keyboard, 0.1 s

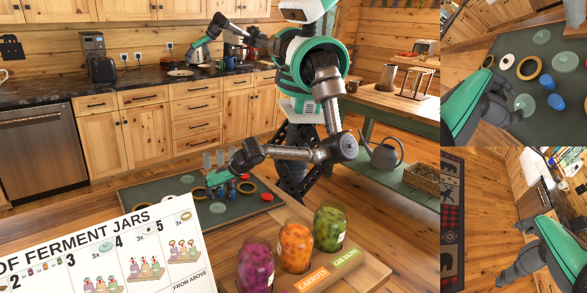R -99 275 1425, 0 100 0, -100 0 5, 96, tips 15 -12 123, 21 106 124, 4 106 125, -13 107 122, -28 104 102. L 0 570 745, 1 100 1, 97 0 -24, 18, tips 15 -24 124, 15 -70 126, 6 -43 74, -10 -40 66, -22 -39 60. Base. Camera 1547, 0 46 89, 100 -1 0

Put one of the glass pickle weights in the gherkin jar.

L> f4 x2 thumb 0 -2 0 index 0 3 0
